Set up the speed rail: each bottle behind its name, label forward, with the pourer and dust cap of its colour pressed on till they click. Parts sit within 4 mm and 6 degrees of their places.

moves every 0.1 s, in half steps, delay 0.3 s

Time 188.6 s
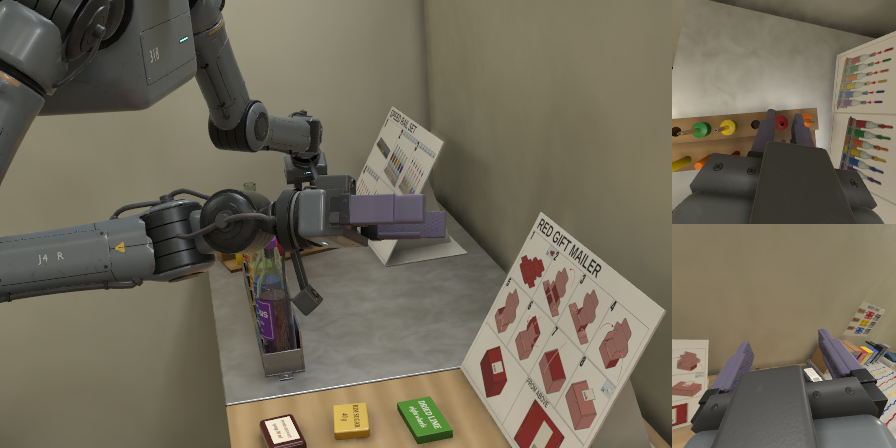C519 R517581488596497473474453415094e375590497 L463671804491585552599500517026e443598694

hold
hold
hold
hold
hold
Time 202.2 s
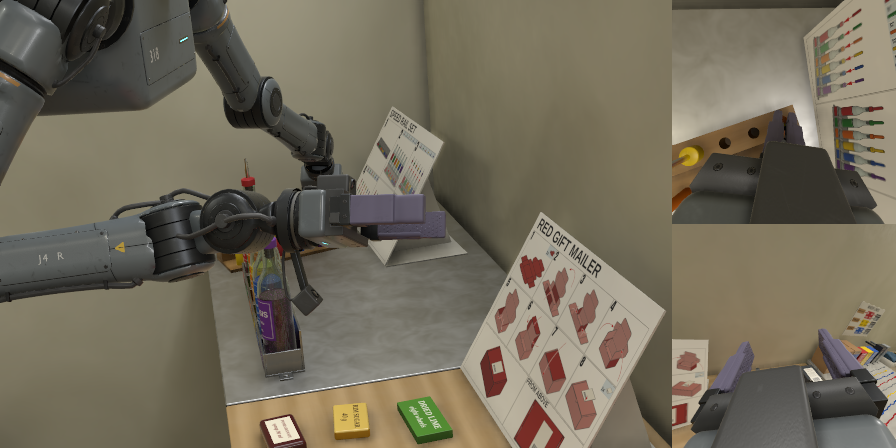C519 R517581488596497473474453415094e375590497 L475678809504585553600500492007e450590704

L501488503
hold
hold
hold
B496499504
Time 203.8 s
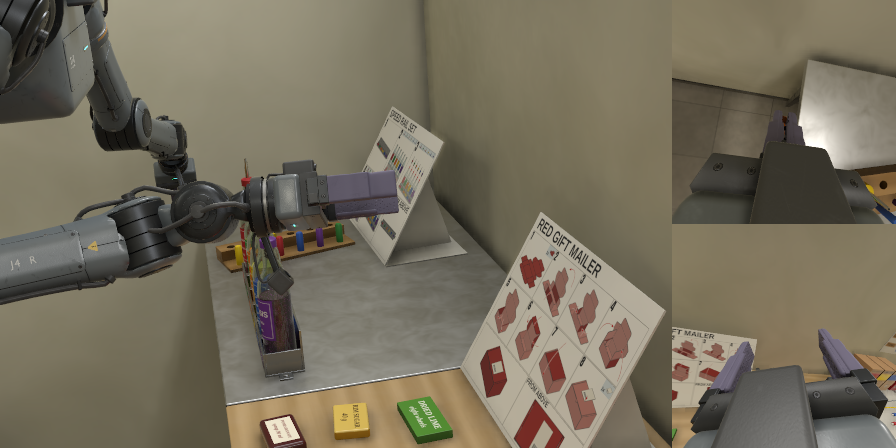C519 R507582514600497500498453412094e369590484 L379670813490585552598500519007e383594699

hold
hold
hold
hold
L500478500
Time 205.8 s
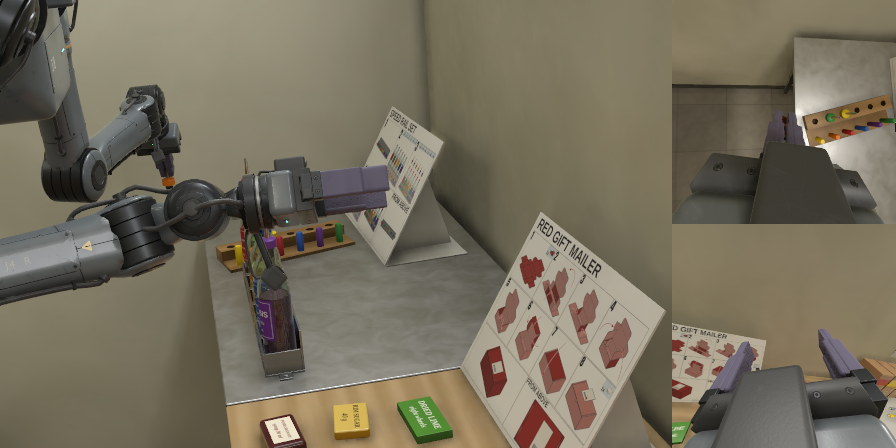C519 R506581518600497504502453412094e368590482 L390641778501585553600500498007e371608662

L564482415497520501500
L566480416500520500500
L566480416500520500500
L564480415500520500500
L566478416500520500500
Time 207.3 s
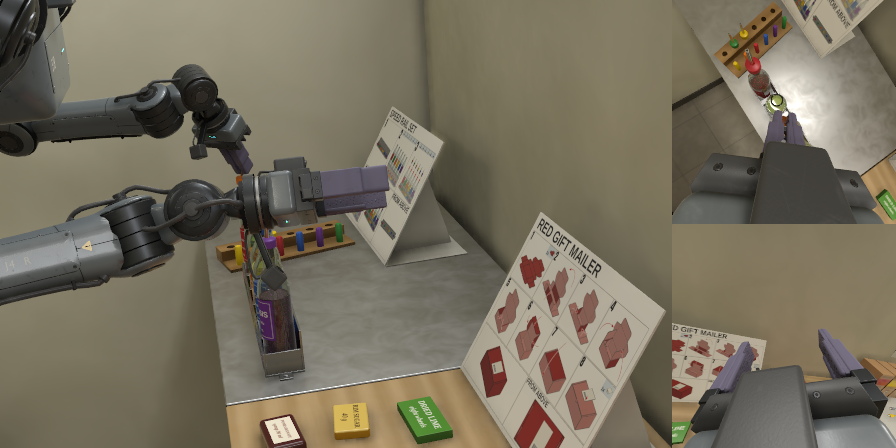C519 R506581518600497504502453412094e368590482 L443624708528585545585500447007e341589694

L501504496500502500500
hold
hold
hold
hold
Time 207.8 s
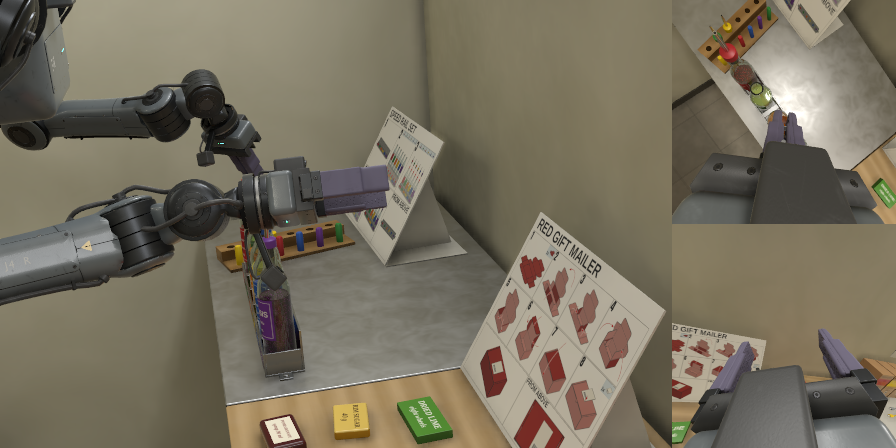C519 R506581518600497504502453412094e368590482 L447626701530585543582500443007e345588699

hold
hold
L504500501
hold
hold
hold
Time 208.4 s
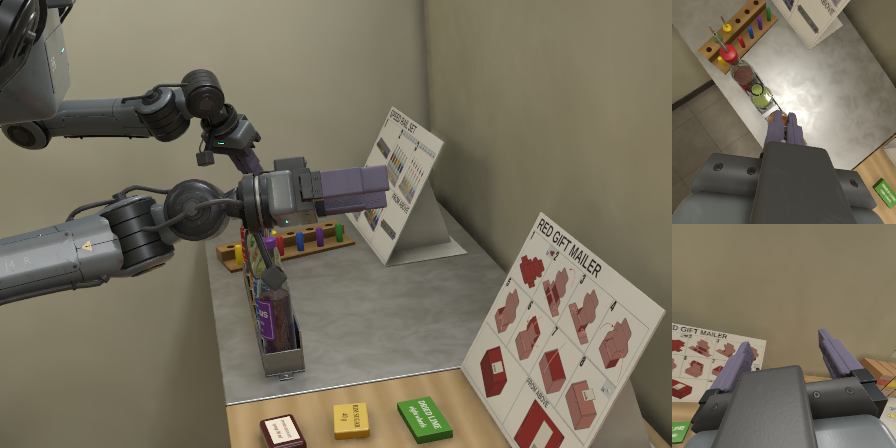C519 R506581518600497504502453412094e368590482 L447626701530585543582500443007e345588699

hold
L500508500
L500518500
L500530500
L501538503
L500532500
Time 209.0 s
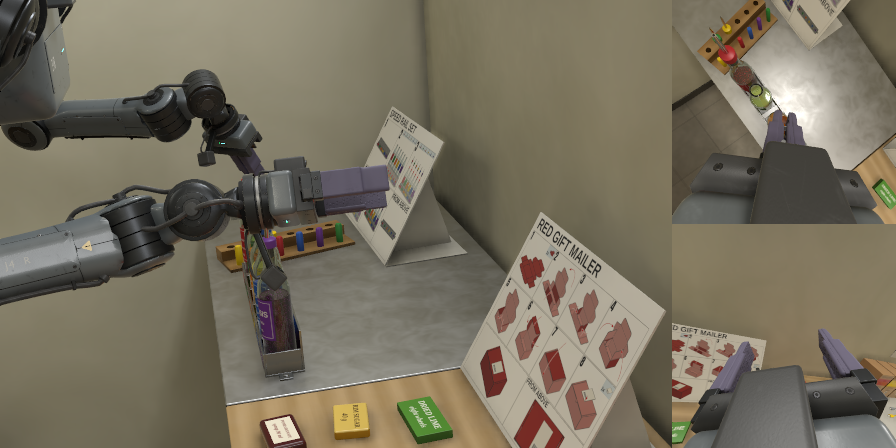C519 R506581518600497504502453412094e368590482 L448626702530585543582500443007e346588698

L499520497
L498512499
L494518498499500502500
L493524495
L495530496
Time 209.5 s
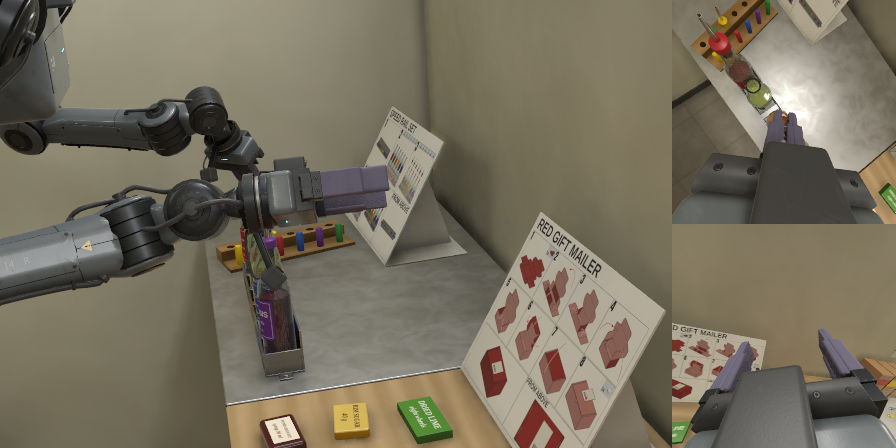C519 R506581518600497504502453412094e368590482 L448634702531585544582500443007e345589696

L493532495
L493534495
L493536495
L493538495
hold
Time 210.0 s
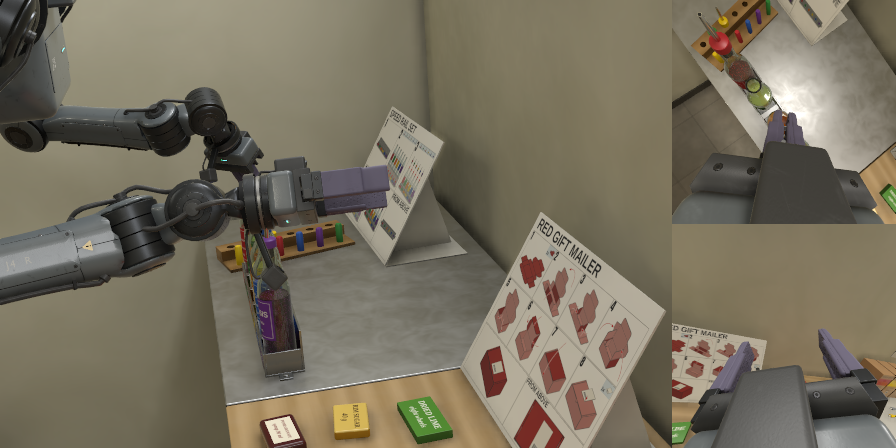C519 R506581519600497504502453412094e368590482 L447634702531585544582499443007e344589696

hold
hold
L501504498
L503504499499500502510
L504504501500500500507
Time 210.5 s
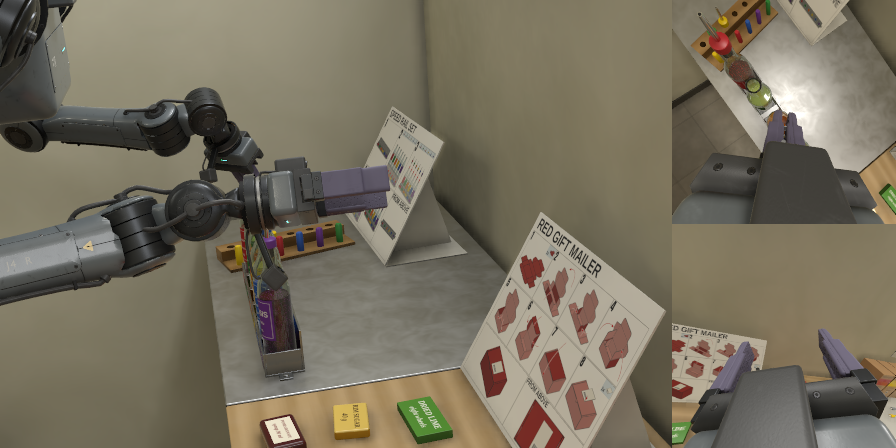C519 R506582519600497504502453412094e368590482 L447634702531585544582499443007e344589697

hold
hold
L500496500500500500509
L500476500
L501456503499500502500
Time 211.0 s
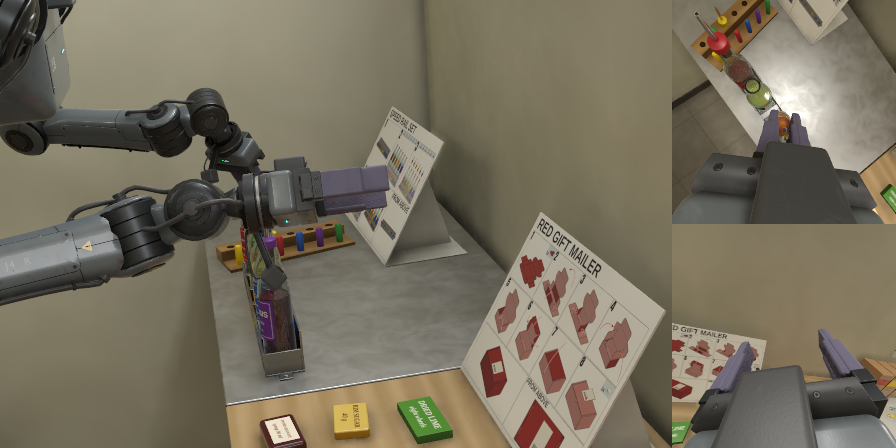C519 R506581518600497504502453412094e368590482 L448634702530585544582500443017e345590696

L503448510
L503452520
L507470543
L512488571
L515502591
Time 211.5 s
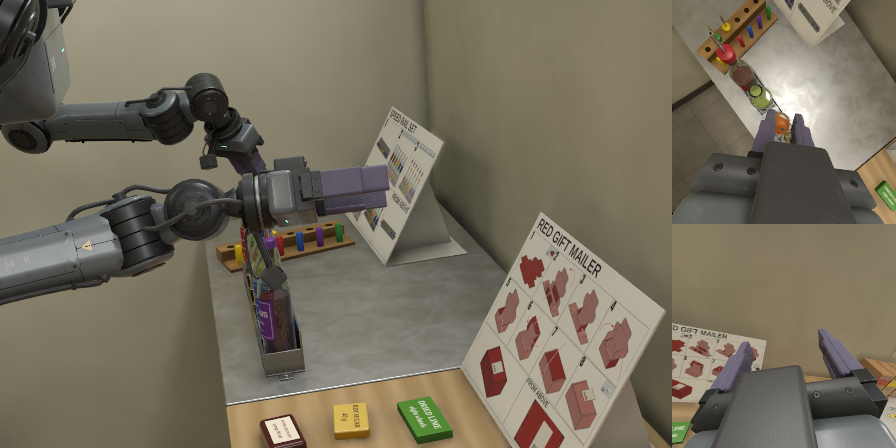C519 R506581518600497504502453412094e368590482 L448626703530585543582501443026e346590697

L514508604
L510512609
L507514612
L505514611
L505514611
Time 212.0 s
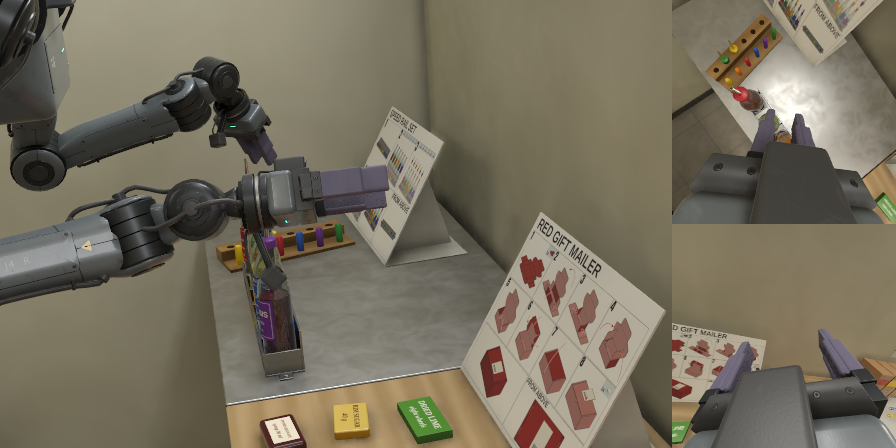C519 R506581518600497504502453412094e368590482 L451623723529586543582500443026e355603673

L501514611
L497514610
L491518608
L487524608
L484540599
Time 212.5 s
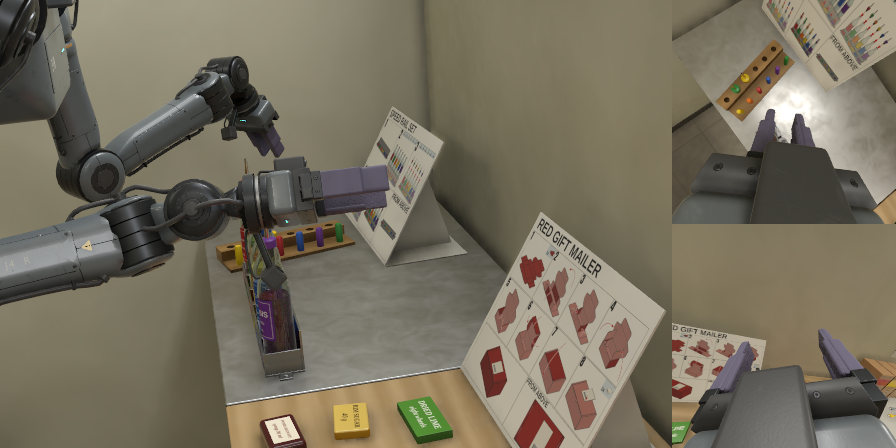C519 R506581518600497504502453412094e368590482 L452627753530586542582500443026e381607663

L482556587502500501500
L481574574
L479582567
L477590555
L480592546
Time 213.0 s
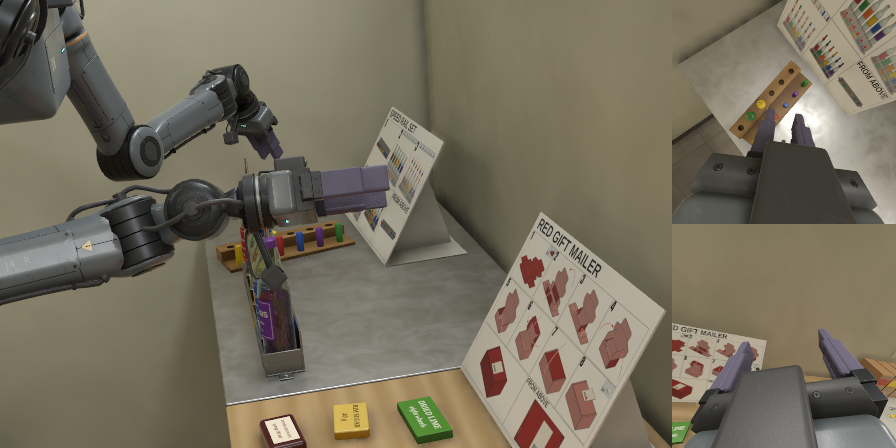C519 R506581518600497504502453412094e368590482 L448638779529586542582500442026e396602674

L486588531
L490576520
L494554511
L497532507
L499514504
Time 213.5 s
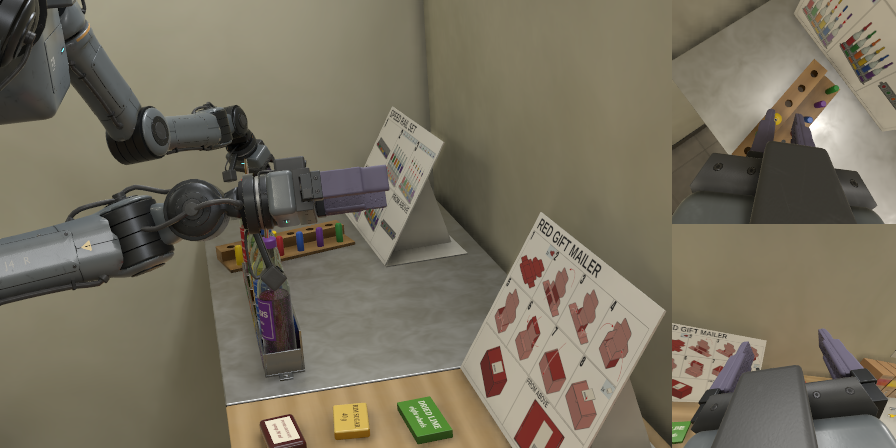C519 R506581518600497504502453412094e368590482 L443662792529586542582500442026e397597685

L499502502
hold
hold
hold
hold
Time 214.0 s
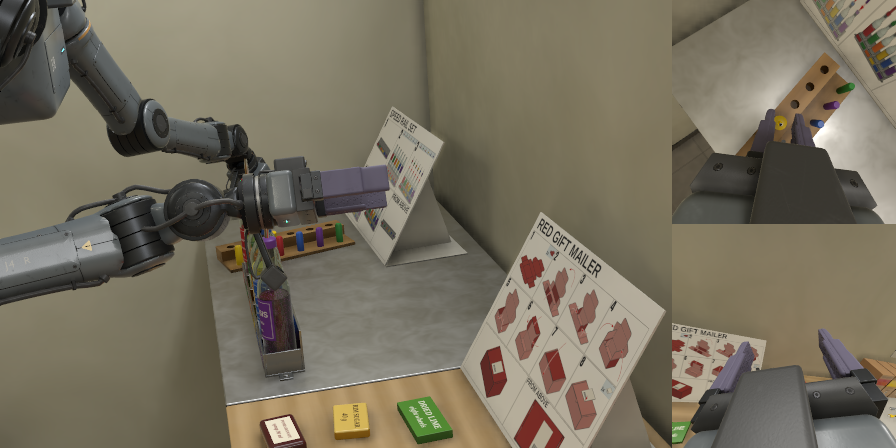C519 R506581518600497504502453412094e368590482 L443671794529585543582501443026e397595690

hold
L499500502
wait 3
L498518499501500498500
L498538499
L498548499501500498500
L499546502
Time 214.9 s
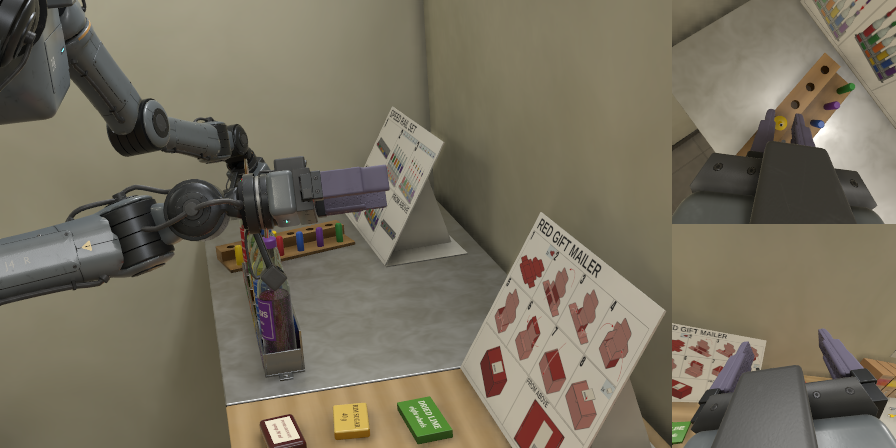C519 R506581518600497504502453412094e368590482 L443671794530585543582501443026e397595690

L497536501
L498522499
L501510498
hold
hold
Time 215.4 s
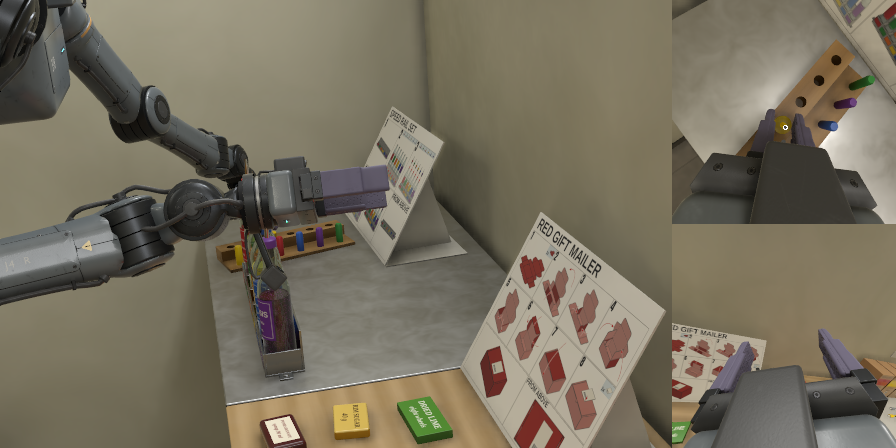C519 R506581518600497504502453412094e368590482 L442683794530585544582500443026e397590697

L499500502500500500474
hold
hold
hold
hold
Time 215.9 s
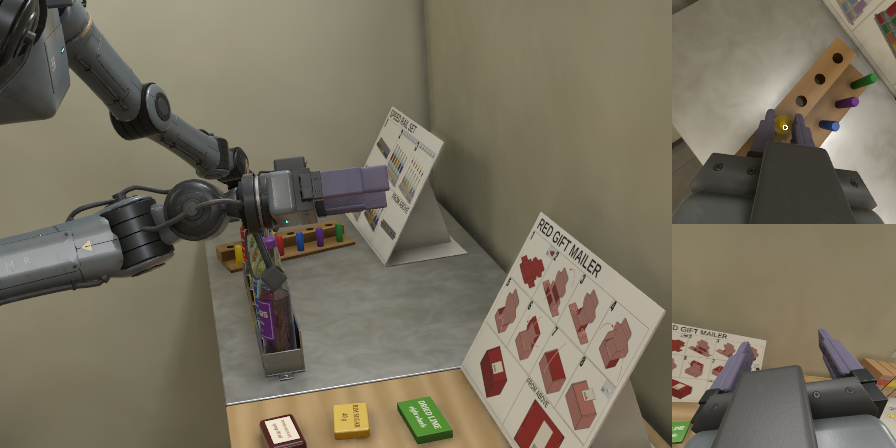C519 R506581518600497504502453412094e368590482 L442683794531585544582500443026e397589699

hold
hold
hold
L500478500
L500452500
L502424494
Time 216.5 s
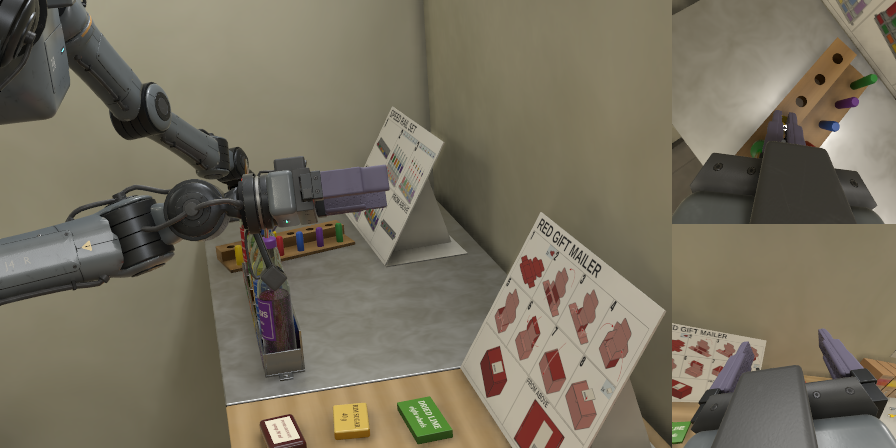C519 R506581518600497504502453412094e368590482 L442683794531585544582500443008e397589699

L505404491
L513396483e509522448
L516398474e511518453
L522402464
L525408456
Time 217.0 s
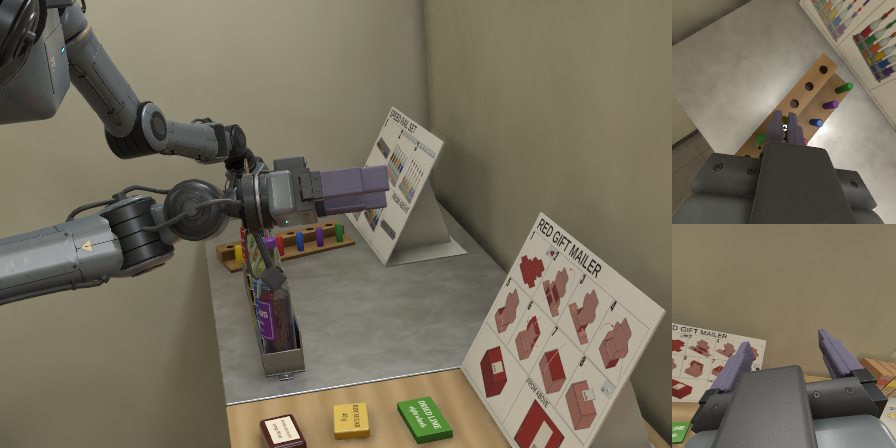C519 R506581518600497504502453412094e368590482 L443668793531585544582500443008e396596687

L528410449
L526414442
L527428429
L527442416
L525456407
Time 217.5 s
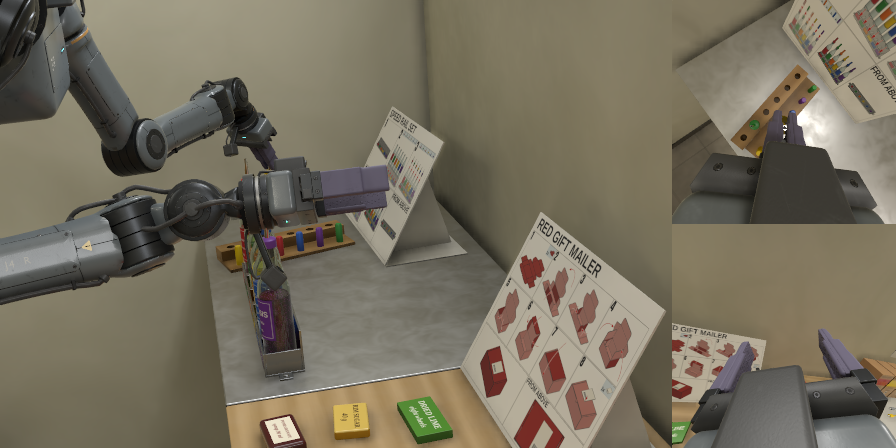C519 R506581518600497504502453412094e368590482 L448641782531585544582500443008e397601675

L520468401
L515472399
L513474398
L509474397
L506476395
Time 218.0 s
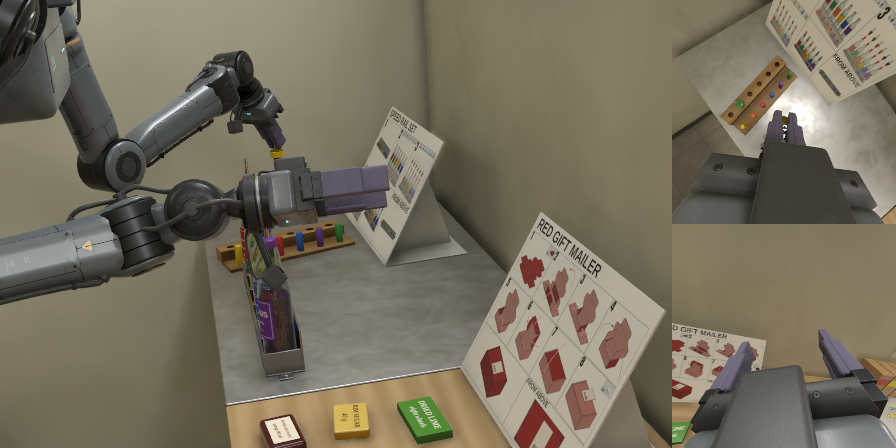C519 R506581518600497504502453412094e368590482 L455625759531584544582500443008e386606667

L499478395
L497478396
L495478395
L493482395
L491488394
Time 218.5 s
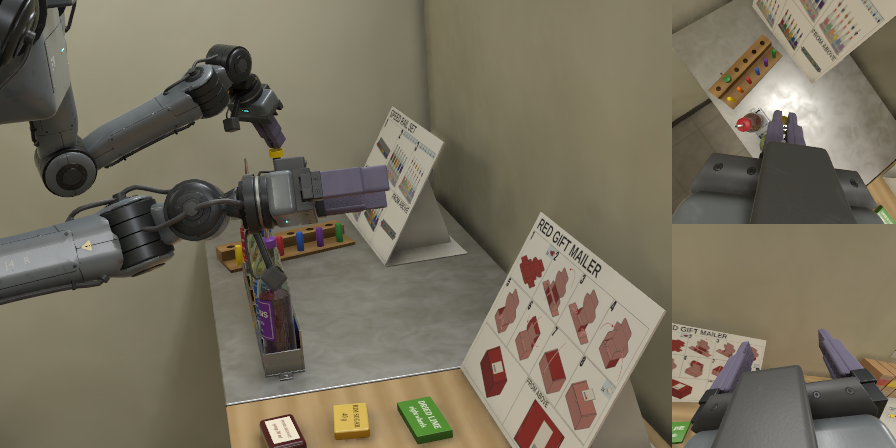C519 R506581518600497504502453412094e368590482 L456617730531584544582500443008e363604675

L488498397
L486518403
L485538411
L488548425
L490550441
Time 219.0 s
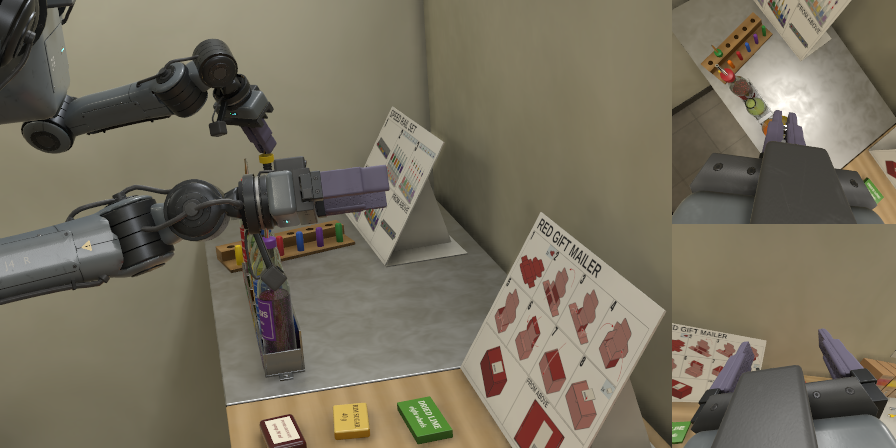C519 R506581518600497504502453412094e368590482 L454613701531584544582500443008e355589701

L495542464
L496530481
L498516495
L498506499
hold
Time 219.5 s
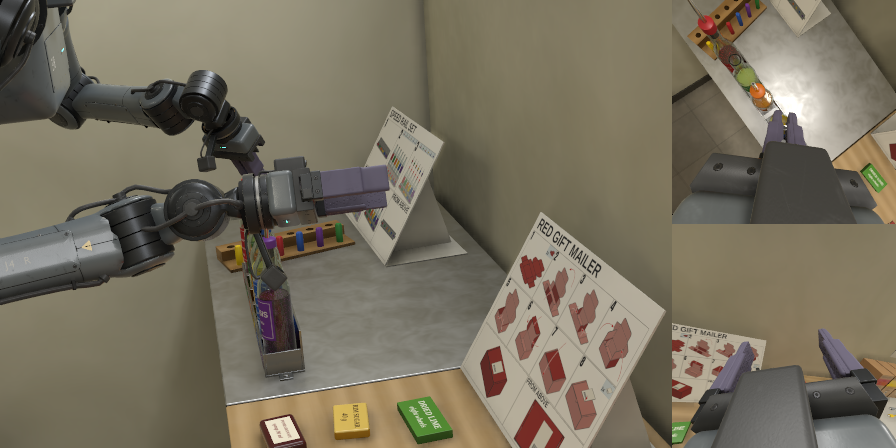C519 R506581518600497504502453412094e368590482 L451624682531584544582500443008e361582711

hold
hold
L502504501
L502512501
L503524499
L502536501
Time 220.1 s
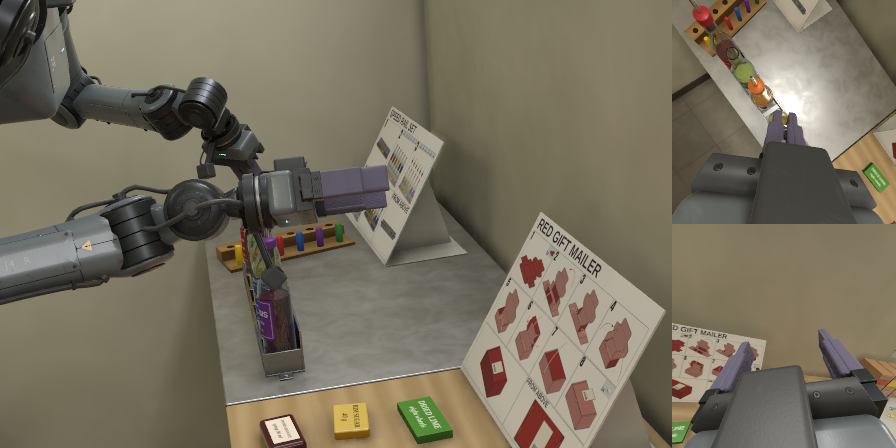C519 R506581518600497504502453412094e368590482 L450626681531585544582500443008e361582711

L500536500
L498524499
L496516499
L494516498
L494522498
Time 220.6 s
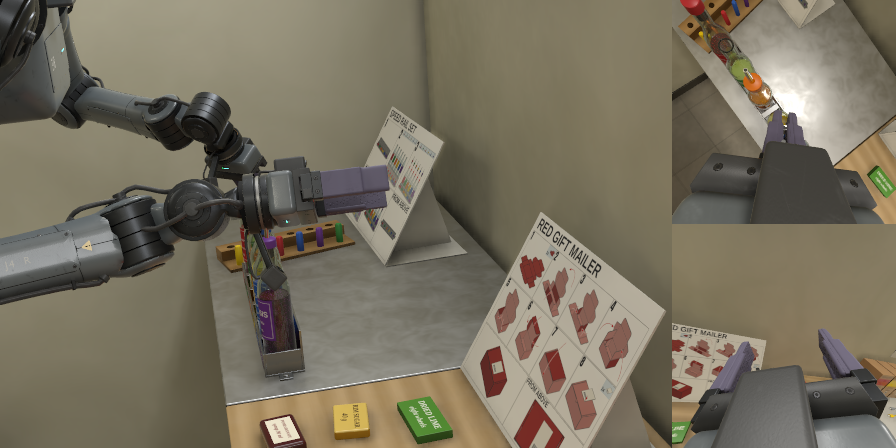C519 R506581518600497504502453412094e368590482 L451633681530585544582500443008e362582711

L493526497
L491530496
L491532496
L491534496
hold
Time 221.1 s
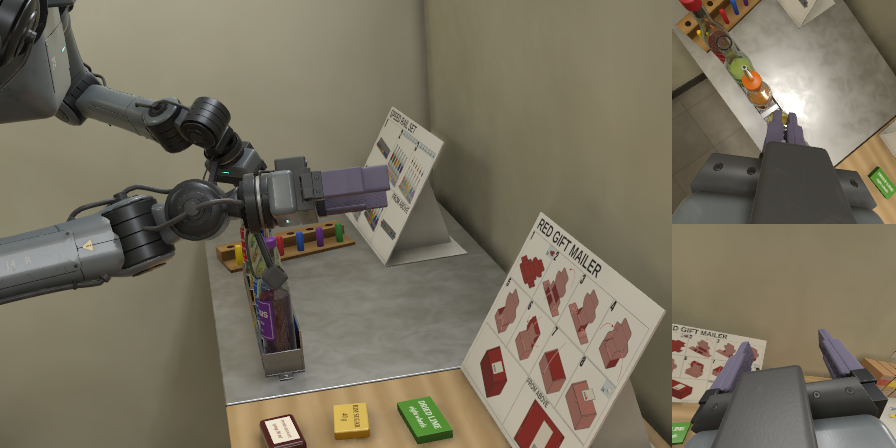C519 R506581519600496504502453412094e368590482 L451634681531584544582499443008e362581712

L489536496
hold
hold
hold
L497502497
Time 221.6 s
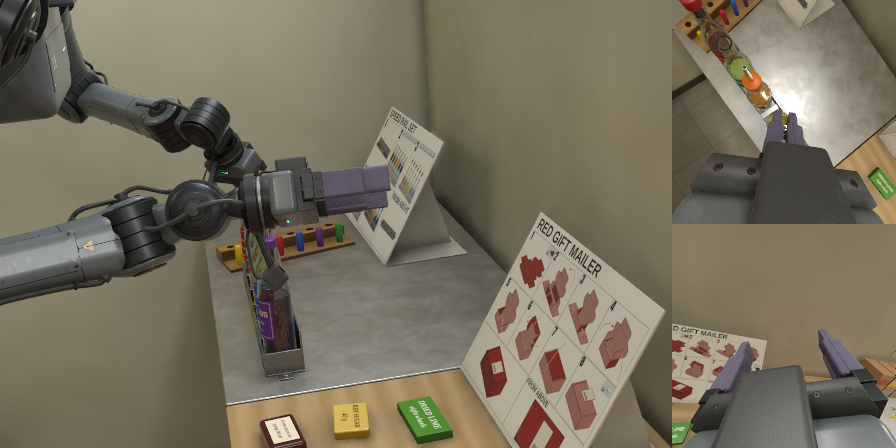C519 R506582519600496504502453412094e368590482 L451634681532584544582499443008e363580713

L498502499497500503510
L503502503497500501506
hold
hold
L499502497
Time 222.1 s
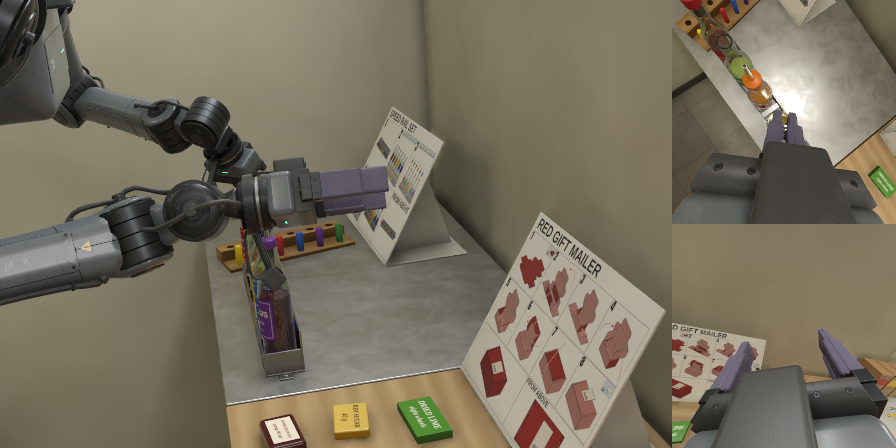C519 R506581518600497504502453412094e368590482 L450634681531585544582500443008e362582711

hold
L500496500500500500512
L500480500
L499460502
L500450506
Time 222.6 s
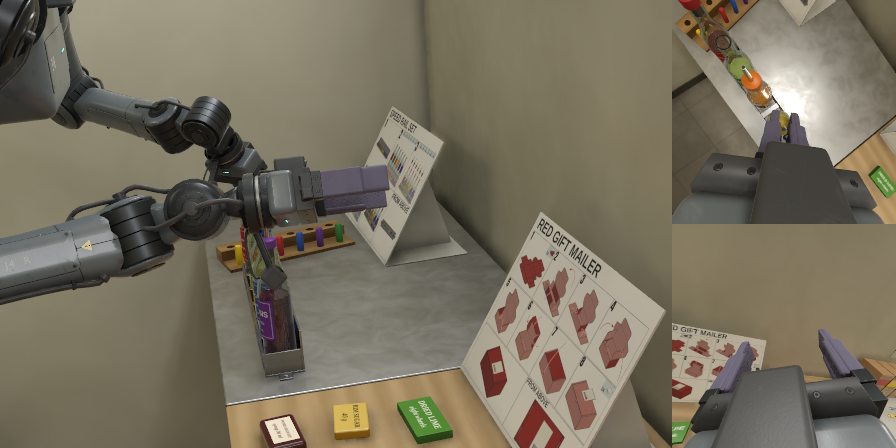C519 R506581518600497504502453412094e368590482 L451634681531585543582500443014e362582711

L501450515
L505464538
L509480561
L509494583
L511500596502500501500
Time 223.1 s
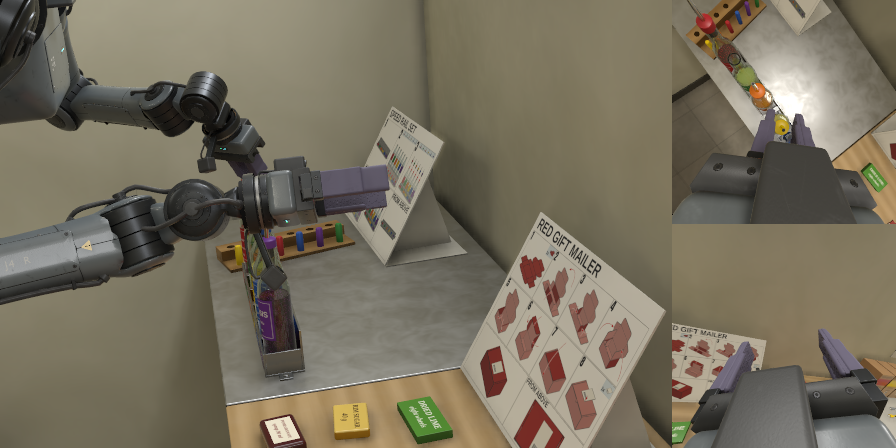C519 R506581518600497504502453412094e368590482 L451623684531585543582500442026e360583710

L508504603
L506508607
L503512606
L501512605
L498512606
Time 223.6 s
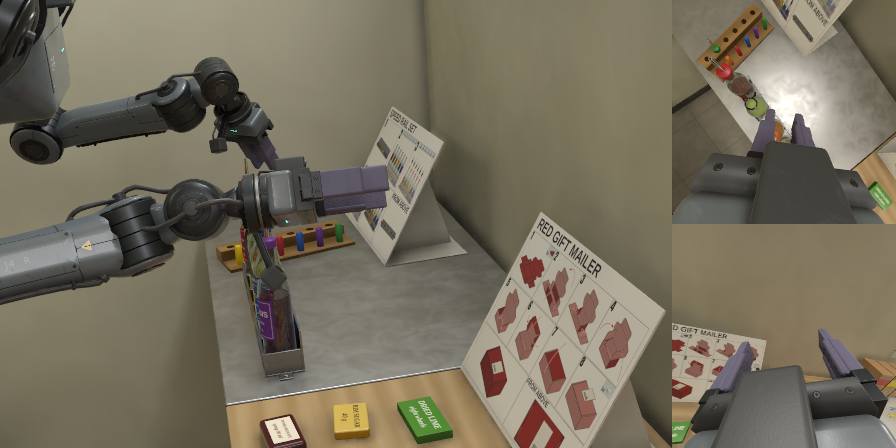C519 R506581518600497504502453412094e368590482 L453622709530585543582500442026e350594693

L494514605
L491516603
L489516603500500500500
L485516601
L482520598
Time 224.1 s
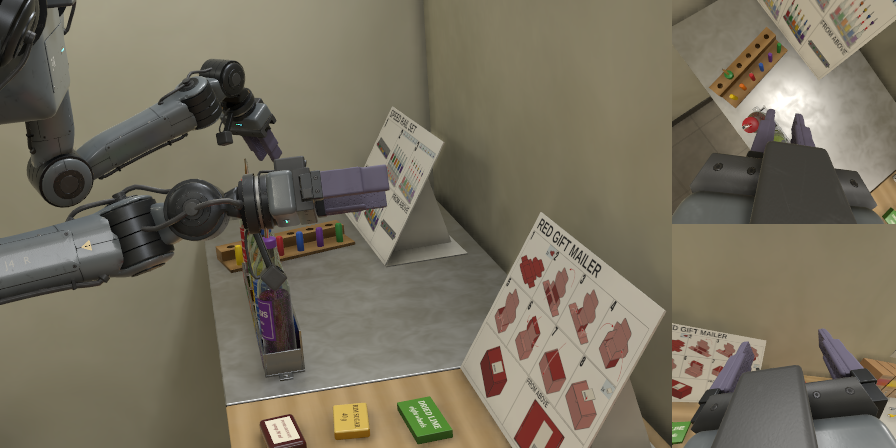C519 R506581518600497504502453412094e368590482 L452626737530585543582500442026e365607664

L477530594502500501500
L472542590
L471552583
L470560574
L466566568500500500500
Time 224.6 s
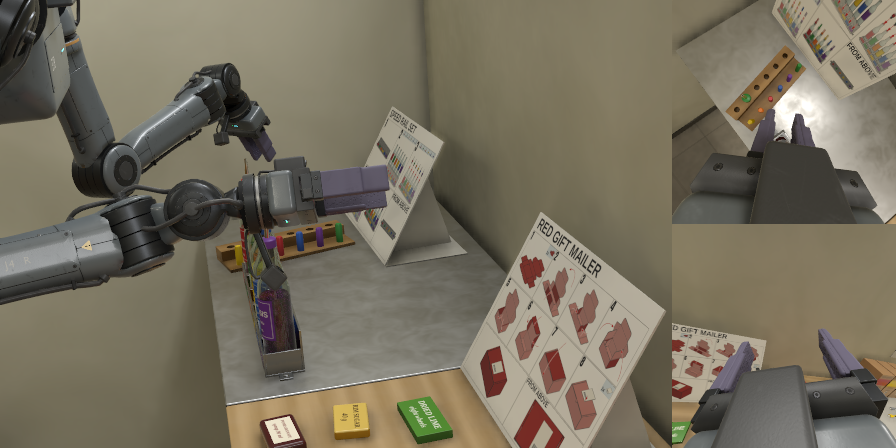C519 R506581518600497504502453412094e368590482 L446633764530586542582500442026e386607662

L463570563
L464576555
L468580544
L478578530
L489568517
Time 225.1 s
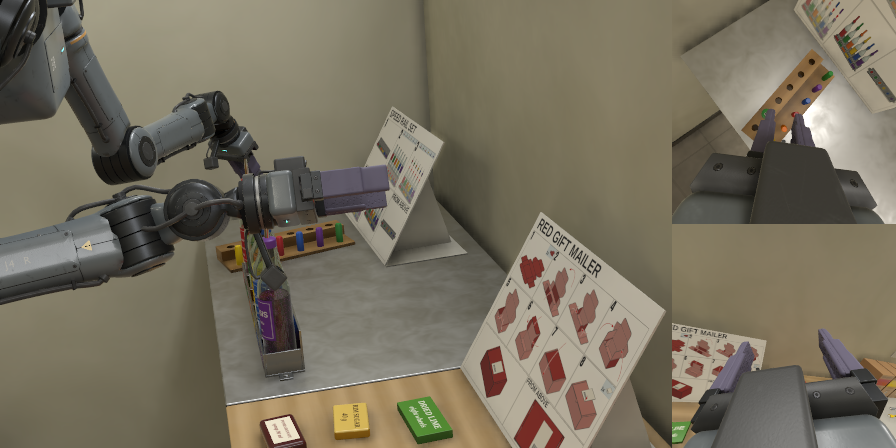C519 R506581518600497504502453412094e368590482 L435652783529586542582500442026e393603672

L497548507
L499528502
L499512502
hold
hold
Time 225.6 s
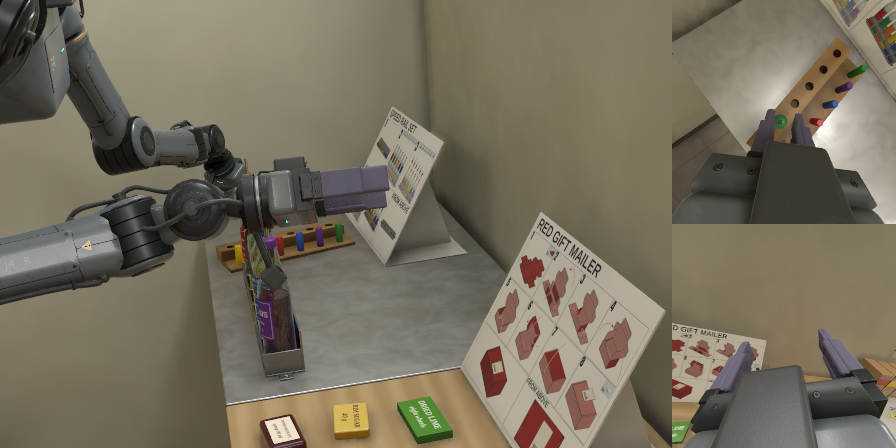C519 R506581518600497504502453412094e368590482 L431670789530586542582500442026e391601681

hold
hold
L502518501
L504538501501500498500
L502548501
L501548498
